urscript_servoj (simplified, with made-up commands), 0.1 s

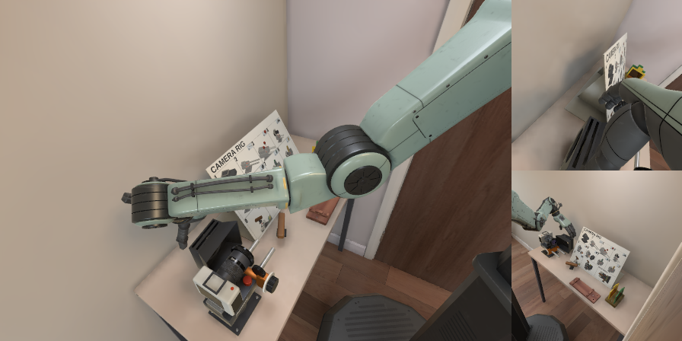R joints -93 40 51 -36 -104 123, 177 620 188, 9 15 -98, 86 -52 0, 115, tips 19 -19 144, 27 131 146, 5 131 146, -16 132 142. Torso joints 814. Base. Camera -256 440 704, 78 3 -63, -4 -99 -10
servoj([-1.6315, 0.7029, 0.8827, -0.6328, -1.8095, 2.1522])
rq_move(0)
set_thumb([0.019, -0.019, 0.144])
set_index([0.027, 0.131, 0.146])
set_middle([0.005, 0.131, 0.146])
set_ring([-0.016, 0.132, 0.142])
set_torso([0.814])
set_base([0.000, 0.000, 0.0000])

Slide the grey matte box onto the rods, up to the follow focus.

servoj([-1.6328, 0.7108, 0.8460, -0.6285, -1.7868, 2.1698])
set_index([0.028, 0.131, 0.146])
set_middle([0.006, 0.131, 0.147])
set_base([0.000, 0.000, 0.0004])
